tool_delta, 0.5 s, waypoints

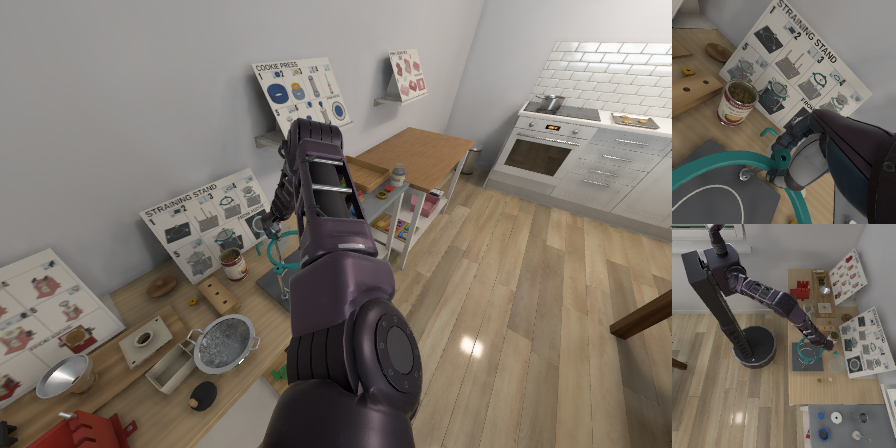R -216 526 559, 0 100 -5, -80 3 59, 24, tips 11 14 104, 21 47 106, 4 56 105, -9 36 47, -18 35 43. Base. Head -77 40. Camera 1508, 0 65 76, 100 0 0

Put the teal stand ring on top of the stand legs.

R499500511500500500485t502523494i497490496m500485494r500500500l500500500
